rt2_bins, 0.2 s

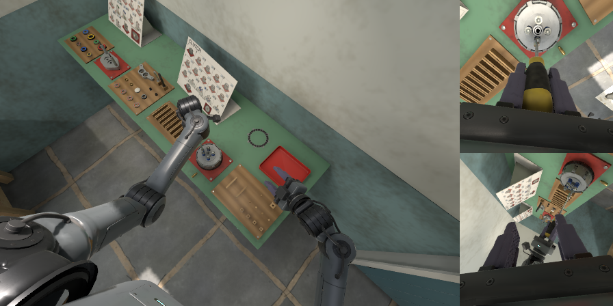R 467 6 1133, 45 72 -54, -79 4 -61, 52. L 499 363 1046, 1 1 -100, -92 -40 -1, 31. Base. Head 31 67. Camera 210 30 1838, 34 20 -92, 52 -86 0

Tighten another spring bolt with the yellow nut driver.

0 128 128 128 128 128 128 115 128 128 129 128 128 216 255 128 128 128 128 128
